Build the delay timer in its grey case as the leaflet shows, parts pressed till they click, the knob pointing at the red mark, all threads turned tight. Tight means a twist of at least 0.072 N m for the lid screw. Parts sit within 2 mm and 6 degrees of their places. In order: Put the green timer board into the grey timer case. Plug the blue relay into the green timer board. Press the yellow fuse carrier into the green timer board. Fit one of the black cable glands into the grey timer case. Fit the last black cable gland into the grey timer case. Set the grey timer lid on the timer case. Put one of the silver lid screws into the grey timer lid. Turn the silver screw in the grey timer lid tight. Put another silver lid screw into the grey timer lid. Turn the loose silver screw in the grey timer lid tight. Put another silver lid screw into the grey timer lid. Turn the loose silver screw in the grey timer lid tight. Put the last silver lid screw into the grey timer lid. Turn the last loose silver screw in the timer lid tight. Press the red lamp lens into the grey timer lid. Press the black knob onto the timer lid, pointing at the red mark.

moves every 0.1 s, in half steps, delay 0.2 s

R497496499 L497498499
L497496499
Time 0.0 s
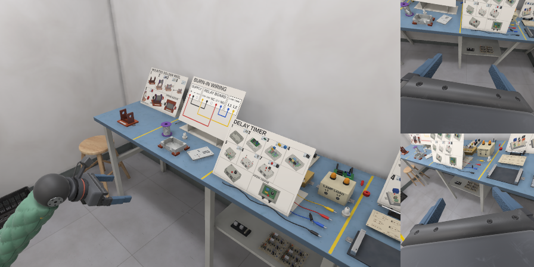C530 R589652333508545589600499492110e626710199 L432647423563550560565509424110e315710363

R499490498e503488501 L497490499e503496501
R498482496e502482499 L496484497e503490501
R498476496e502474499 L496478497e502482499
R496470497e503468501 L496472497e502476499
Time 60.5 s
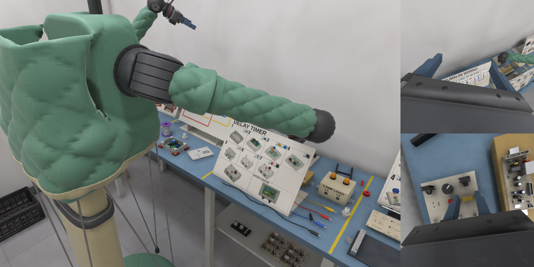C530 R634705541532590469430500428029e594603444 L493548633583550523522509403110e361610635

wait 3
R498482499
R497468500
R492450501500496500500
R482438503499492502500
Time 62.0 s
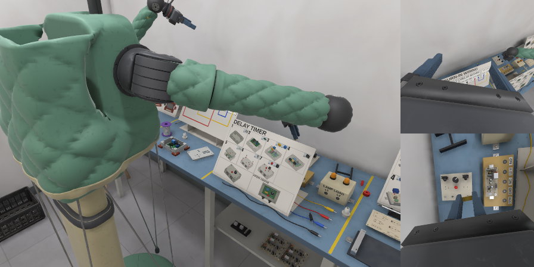C530 R622667544537590476446500416023e600584433 L492548633583550523522509403110e361610635

R453400512500482500500e506462511
R450406512500484500500e505466512
R444420512499484502500e504472517
R436428515499482502500
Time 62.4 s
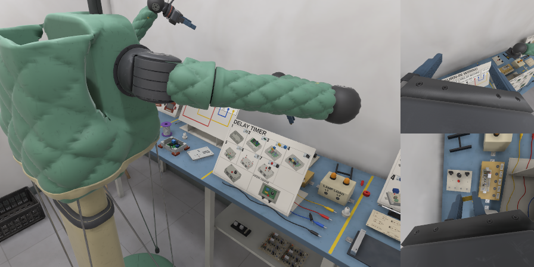C530 R613646547541590482458501409023e601576432 L493548633583550523522509403110e361610635

R429438517500482500500
R423450518500482500500
R416460520500482500500
R408468523500482500500
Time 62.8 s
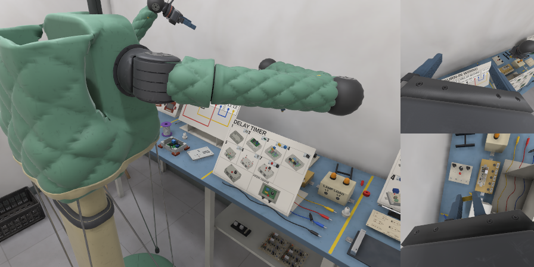C530 R599632550542590487470501405023e602571434 L492548634583550523522509403110e361610635

R401480525500482500500e495502557
R397490524499484502500e494504561
R394496524499482502500e490510569
R393496525500482500500e489504573
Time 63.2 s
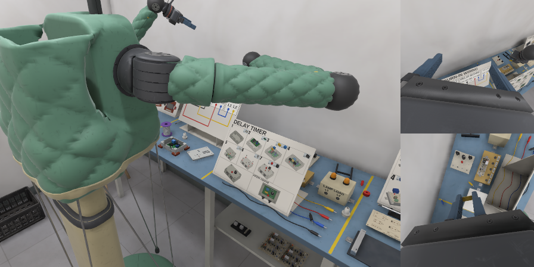C530 R579627556544589493483500401023e601571443 L492548634583550523522509403110e361610635

R390496526500482500500e489478579
R390496525500482500500e488474580
R388498524502482501500e482466588
R391500524502482501500e479468588
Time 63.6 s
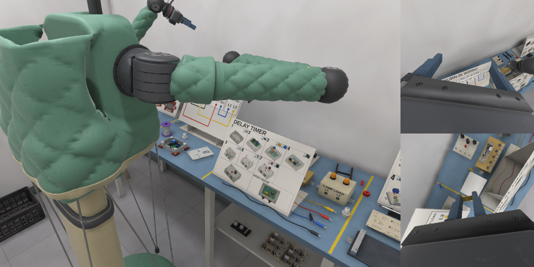C530 R557627562545589498496500400023e599567458 L492548634583550523522509403110e361610635

R390496526499482502500e476482588
R388498524499482502500e470494591 Le508506499
R391498524502482501500e465468594
R391500524500482500500e460470598
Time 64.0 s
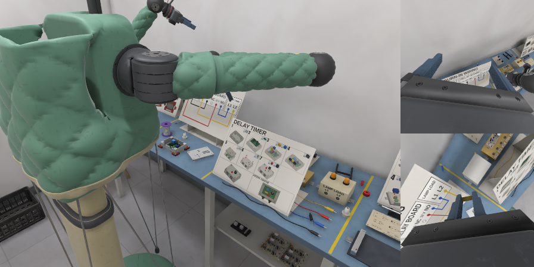C530 R533627567544590504509500400023e594562477 L492547634583550523522509403110e361609635

R393494525500482500500e458486593
R392500522500482503500e453508587
R395506522500482503500e450516584
R401506522502482501500
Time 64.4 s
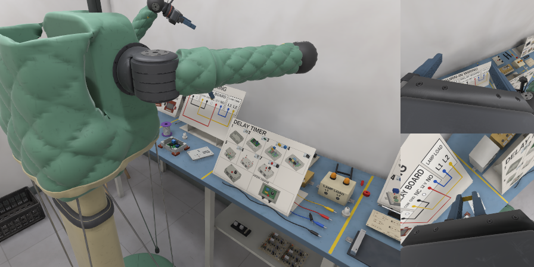C530 R510627573544589510522500403023e585558497 L492548634583550523522509403110e362611635

R406524519500482500500
R415530518500482500500
R423542518500482500500
R429554515502480501500
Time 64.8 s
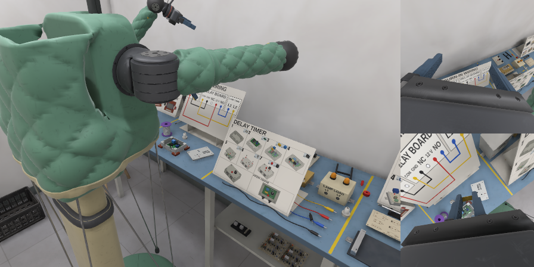C530 R490631578542590515535500406023e574562512 L492548634583550523522509403110e361610635

R437566511502480501500e460538542
R445572511502482501500
R454584510500482500500
R461592508500480500500
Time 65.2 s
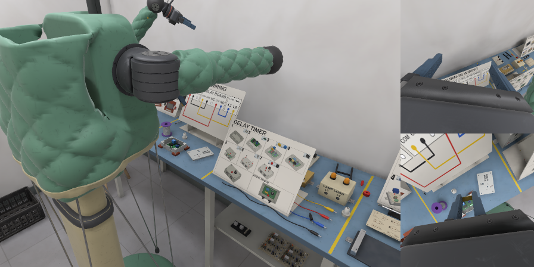C530 R476643582539590521547500412023e565570522 L492548634583550523522509403110e362610635

R465598506502480501500e471552517
R468600506502482501500
R466604505502480501500
R468602503500480500500e468558512
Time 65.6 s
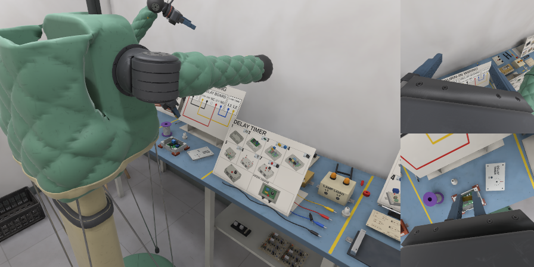C530 R467664585536590526559500419023e559581527 L492548634583550523522509403110e362610635

R469596505500482500500e467550513
R473582506502486501500e469546510
R479566503502488501500e476540506
R484546500500490500500e483528504
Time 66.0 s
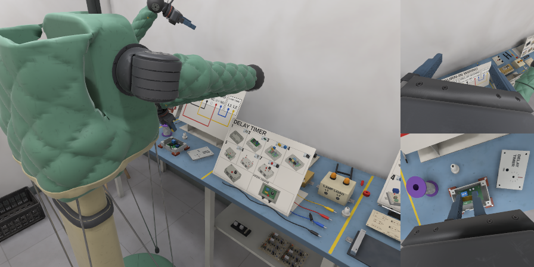C530 R461685586532590530569499428023e552592529 L492548634583550523522509403110e362610635

R490532499e486522504
R491524498e489518504
R493518499
R496512499
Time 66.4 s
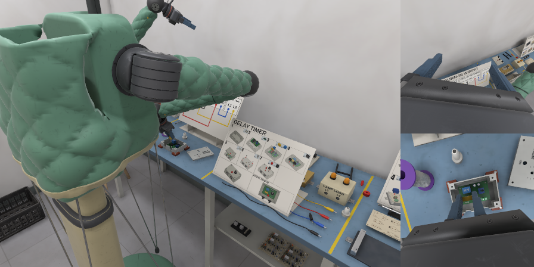C530 R458696587530590532573500432023e549596530 L492548634583550523522509403110e362610635

R498506499
hold
hold
hold
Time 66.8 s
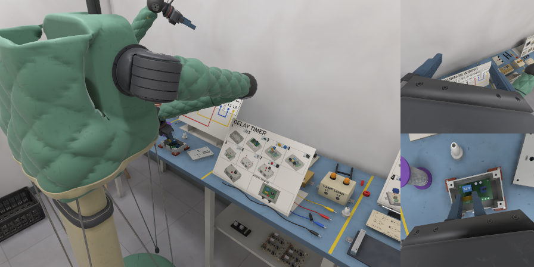C530 R457698587530590532573500432023e548598530 L492548634583550523522509403110e362610636

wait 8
R501498496
hold
hold
hold
R501506496
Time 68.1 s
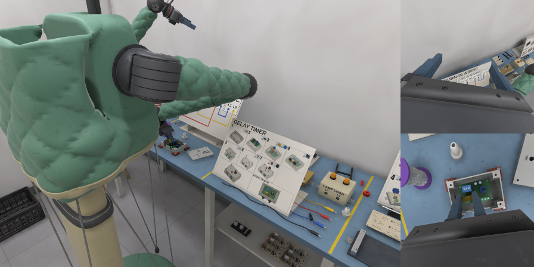C530 R457698587530590532573500432023e548598530 L492548634583550523522509403110e362610636

R501514496
R501516496
R501514496
R500516497
R500518497
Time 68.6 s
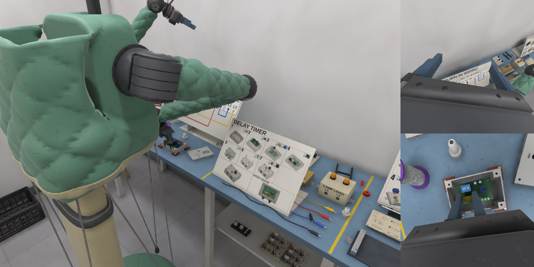C530 R457701587530590532573500432023e548600530 L492548634583550523522509403110e362610636

R500522497
R501526496
hold
hold
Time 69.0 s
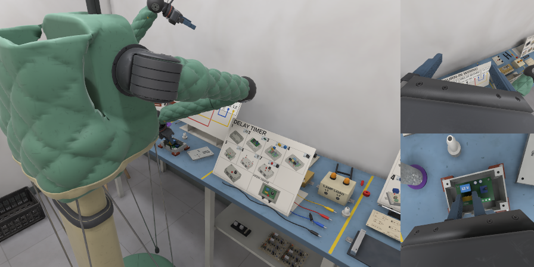C530 R457703587531589533573500432023e547602529 L492547633583550523522509403110e362610635

hold
hold
hold
R501522496
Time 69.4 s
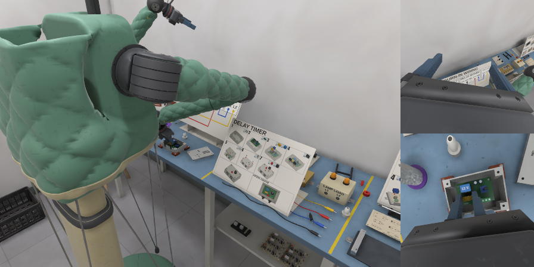C530 R457703587531589533573500432023e547602530 L492548634583550523522509403110e362610635

R501520496
R501512496e498504499
R501502496e504496498
R501496496e503496500
R501490496e503496500
Re500496500
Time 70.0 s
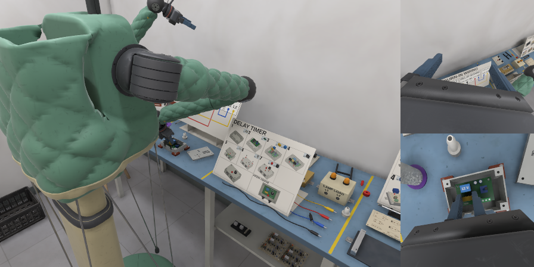C530 R457703587531590532573500432023e547601530 L492548634583550523522509403110e362610635

R500492497
hold
R500496497
hold
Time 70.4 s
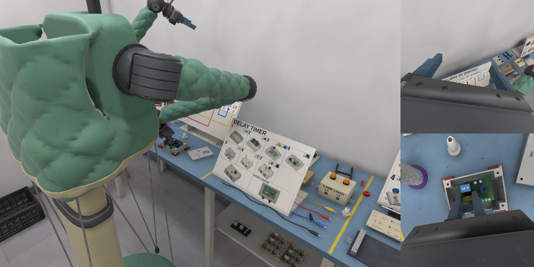C530 R457702587530590532573500432023e548600530 L492547634583550523522509403110e362610635

hold
hold
hold
R500502497
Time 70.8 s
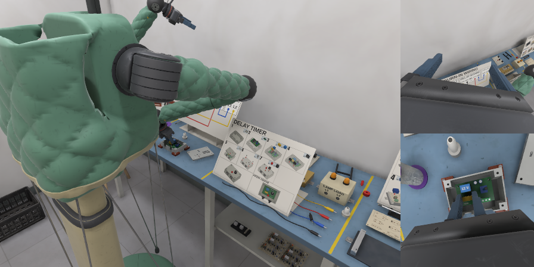C530 R457702587530590532573500432023e548600530 L492548634583550523522509403110e362610635

R500506497502500501510
R500504497502500501509
hold
hold
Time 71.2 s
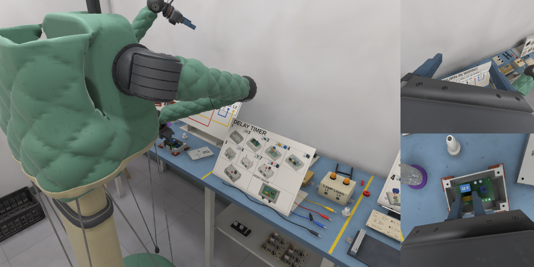C530 R457703587530590532573501432023e548601529 L492548634583550523522509403110e362610635

hold
hold
R500494497
R500480497
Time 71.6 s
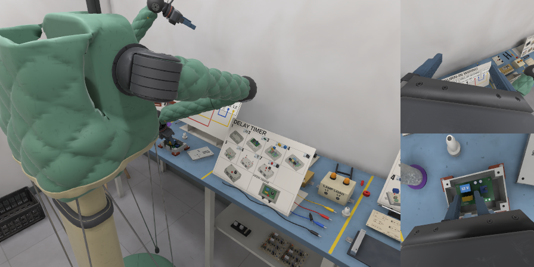C530 R457703587530590532573500432032e548601529 L492548634583550523522509403110e362610635

R501464496
R510440495501500498500e516462503
R522418493e527446500
R532404491e538438490
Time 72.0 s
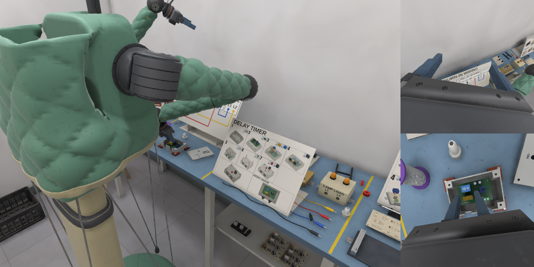C530 R458696587530590533573501432032e550597529 L492548634583550523522509403110e362610635

R539398489501500498500e544434483
R540392490e544430480
R542394489e544426477
R540394490501500498500e540428476
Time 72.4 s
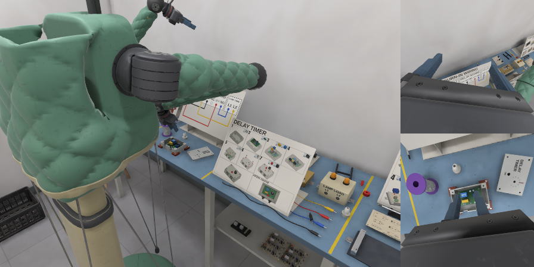C530 R466676585531589534573500432032e559582526 L492548634583550523522509403110e362610635

R542392489501502498497e542428470
R542398489500502497500e542432468
R543402490e539432465
R549412487501500498500e540436458
